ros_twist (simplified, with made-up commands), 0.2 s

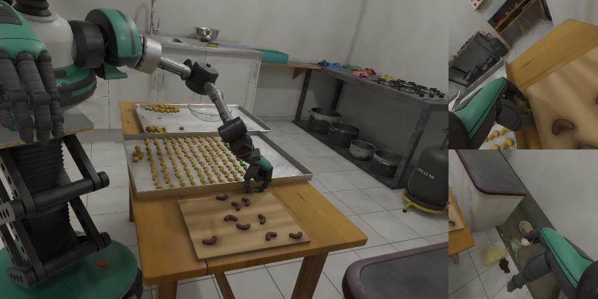R 488 -168 337, 0 0 -100, 100 0 0, 96, tips 15 -12 123, 21 106 124, 4 106 125, -13 107 122, -28 104 102. L 528 399 15, 0 1 -100, -42 -91 0, 19, tips 15 -22 124, 16 -68 125, 6 -44 71, -10 -40 64, -21 -40 57. Base. Camera 903 -307 490, -54 74 -41, 76 63 13

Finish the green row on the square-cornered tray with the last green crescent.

right_twist: {linear: {x: 0.000, y: 0.000, z: 0.000}, angular: {x: 0.00, y: 0.00, z: 0.00}}
right_gripper: {position: 0.096}
right_thumb: {thumb_x: 0.000, thumb_y: 0.000, thumb_z: 0.000}
right_index: {index_x: 0.000, index_y: 0.000, index_z: 0.000}
right_middle: {middle_x: 0.000, middle_y: 0.000, middle_z: 0.000}
right_ring: {ring_x: 0.000, ring_y: 0.000, ring_z: 0.000}
right_little: {little_x: 0.000, little_y: 0.000, little_z: 0.000}
left_twist: {linear: {x: 0.032, y: 0.063, z: -0.002}, angular: {x: -0.01, y: 0.00, z: -0.21}}
left_gripper: {position: 0.004}
left_thumb: {thumb_x: 0.000, thumb_y: -0.006, thumb_z: 0.000}
left_index: {index_x: 0.000, index_y: 0.000, index_z: 0.000}
left_middle: {middle_x: 0.000, middle_y: 0.000, middle_z: -0.008}
left_ring: {ring_x: 0.001, ring_y: 0.000, ring_z: -0.008}
left_little: {little_x: -0.001, little_y: 0.002, little_z: -0.005}
cmd_vel: {linear: {x: 0.000, y: 0.000}, angular: {z: 0.00}}
